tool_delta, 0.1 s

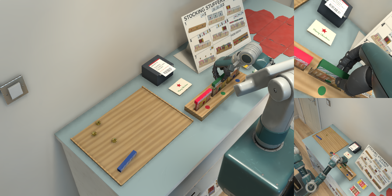R 316 1042 1103, 0 100 0, -71 0 71, 11, tips 14 34 124, 24 60 125, 6 60 125, -10 43 56, -22 41 51. Base. Camera 1149, -1 73 69, 100 2 0

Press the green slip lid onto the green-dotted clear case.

R501500507499500501489t502525490i498487495m499487494r500499500l501499501 B500500500
